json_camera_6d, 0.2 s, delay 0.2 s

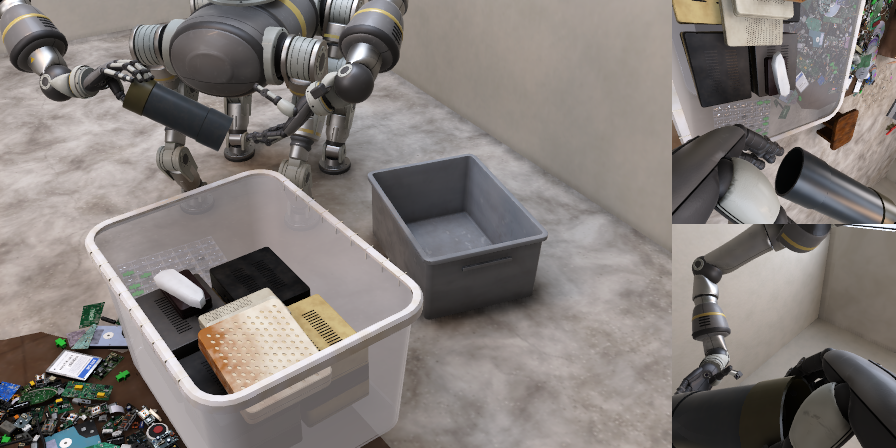R -378 -255 1446, 79 60 -15, 44 -71 -55, 62, tips 12 3 105, 17 77 105, 3 78 105, -10 78 102, -23 74 92. L -154 -212 1422, -96 -25 14, 17 -89 -43, 81, tips 13 10 103, 18 -89 104, 4 -90 105, -11 -90 102, -23 -87 86. Camera 1151, -3 -82 -57
{"right": {"position": [-0.378, -0.255, 1.446], "rotation": [0.434, -0.372, 0.821, 0.436, -0.710, -0.552], "gripper": 0.062, "thumb": [0.012, 0.003, 0.105], "index": [0.017, 0.077, 0.105], "middle": [0.003, 0.078, 0.105], "ring": [-0.010, 0.078, 0.102], "little": [-0.023, 0.074, 0.092]}, "left": {"position": [-0.154, -0.212, 1.422], "rotation": [-0.236, 0.390, -0.890, 0.169, -0.886, -0.433], "gripper": 0.081, "thumb": [0.013, 0.010, 0.103], "index": [0.018, -0.089, 0.104], "middle": [0.004, -0.090, 0.105], "ring": [-0.011, -0.090, 0.102], "little": [-0.023, -0.087, 0.086]}}

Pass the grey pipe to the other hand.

{"right": {"position": [-0.414, -0.279, 1.462], "rotation": [0.616, -0.417, 0.668, 0.153, -0.769, -0.621], "gripper": 0.047, "thumb": [0.014, 0.043, 0.096], "index": [0.017, 0.054, 0.103], "middle": [0.003, 0.067, 0.104], "ring": [-0.010, 0.071, 0.102], "little": [-0.023, 0.074, 0.092]}, "left": {"position": [-0.154, -0.212, 1.422], "rotation": [-0.236, 0.390, -0.890, 0.169, -0.886, -0.433], "gripper": 0.081, "thumb": [0.013, 0.011, 0.103], "index": [0.018, -0.089, 0.105], "middle": [0.004, -0.090, 0.105], "ring": [-0.010, -0.090, 0.102], "little": [-0.023, -0.088, 0.086]}}
